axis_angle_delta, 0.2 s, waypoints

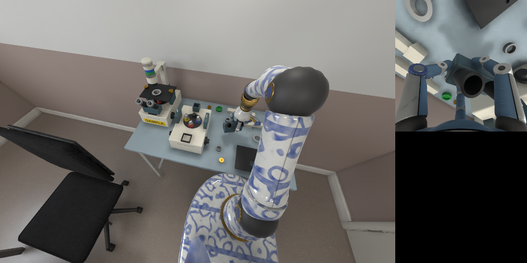R 505 20 100, 1 1 -100, -31 95 0, 45, tips 0 -26 143, 28 13 145, -31 16 145. Base. Camera 11 164 715, 55 11 -83, 19 -98 0

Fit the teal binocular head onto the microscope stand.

position: -3.2 2.0 2.1; rotation: 0.19 0.04 -0.98 2.5; gripper: 3.0; thumb: 0.0 2.7 -1.4; index: -4.4 -2.0 -3.1; middle: 4.4 -1.9 -2.7
base: 0.0 0.0 0.0
